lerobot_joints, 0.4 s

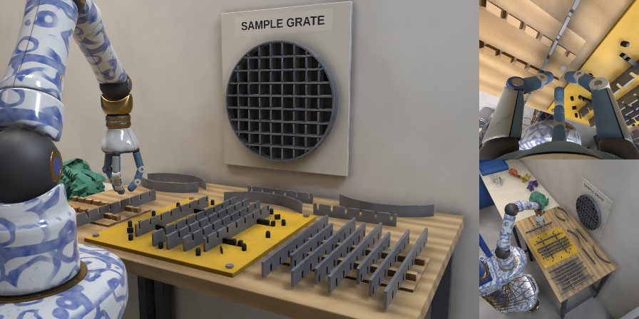R joints -33 31 -5 96 3 53 117, 483 239 79, 0 -1 -100, 1 -100 1, 22, tips 0 -19 146, 16 10 147, -16 10 146. Torso joints 518. Base. Camera -335 -613 354, 84 52 -18, 53 -85 -2
{"j1.pos": -33.3, "j2.pos": 31.4, "j3.pos": -5.0, "j4.pos": 95.7, "j5.pos": 2.7, "j6.pos": 53.2, "j7.pos": 116.8, "grip.pos": 15, "thumb_x.pos": 0.0, "thumb_y.pos": -19.0, "thumb_z.pos": 146.4, "index_x.pos": 16.2, "index_y.pos": 9.5, "index_z.pos": 146.5, "middle_x.pos": -16.4, "middle_y.pos": 9.8, "middle_z.pos": 146.1, "t1.pos": 517.9, "forward.pos": 0.0, "left.pos": 0.0, "turn_left.pos": 0.0}

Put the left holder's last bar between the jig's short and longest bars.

{"j1.pos": -35.6, "j2.pos": 34.9, "j3.pos": -4.5, "j4.pos": 93.8, "j5.pos": 3.0, "j6.pos": 51.3, "j7.pos": 119.3, "grip.pos": 15, "thumb_x.pos": 0.0, "thumb_y.pos": -19.1, "thumb_z.pos": 146.2, "index_x.pos": 16.1, "index_y.pos": 9.9, "index_z.pos": 146.4, "middle_x.pos": -16.6, "middle_y.pos": 9.9, "middle_z.pos": 146.1, "t1.pos": 517.9, "forward.pos": 0.2, "left.pos": 0.1, "turn_left.pos": 0.0}
